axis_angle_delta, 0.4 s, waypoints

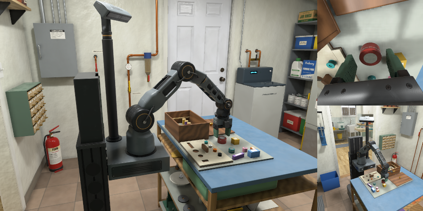R 562 80 59, 1 0 -100, 100 1 1, 66. Base. Camera -107 -965 561, 25 93 -26, 96 -26 -1

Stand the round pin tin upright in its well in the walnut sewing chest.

position: -0.1 0.0 -2.4; rotation: 0.66 0.74 0.12 0.5
base: 0.0 0.0 0.0
